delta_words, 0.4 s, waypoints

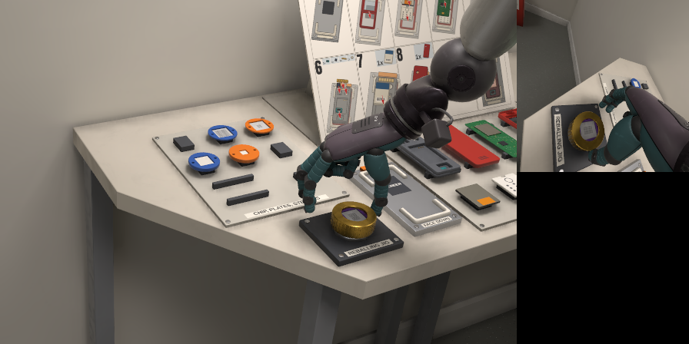R 162 571 857, 0 100 0, -99 0 15, 71, tips 9 2 124, 24 89 126, 7 88 125, -10 40 66, -22 39 60. Base. Camera 608, 5 53 85, 100 -9 0

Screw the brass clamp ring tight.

R right 13 near 19 ccw 2 close 2t505501501i500501500m500501500r500500500l500500500 B500500500
